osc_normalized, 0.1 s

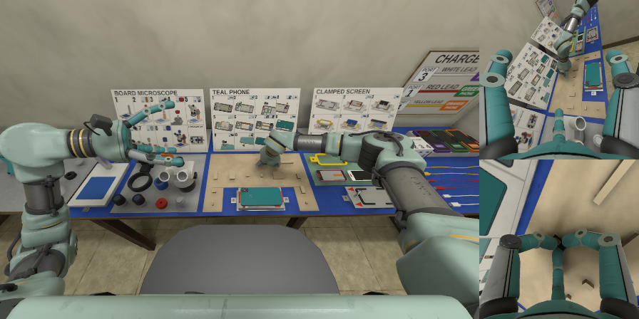R 606 -129 2, 38 1 -93, -93 -1 -38, 12, tips 0 -12 131, 14 5 132, -14 6 132. L 404 169 331, 36 -90 -26, -93 -38 3, 142, tips 0 82 147, 71 -41 147, -71 -41 147. Base. Head 0 49. Camera 103 1 600, 66 0 -75, 0 -100 0

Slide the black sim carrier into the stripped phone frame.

[0.004, 0.000, 0.021, 0.000, 0.000, 0.000, 1.00, 0.000, 0.000, 0.000, 0.000, 0.000, 0.000, 0.000, 0.000, 0.000, 0.002, 0.000, -0.001, 0.000, 0.000, 0.000, -1.00, 0.000, 0.000, 0.000, 0.000, 0.000, 0.000, 0.000, 0.000, 0.000, 0.000, 0.000, 0.000, 0.000, 0.000]
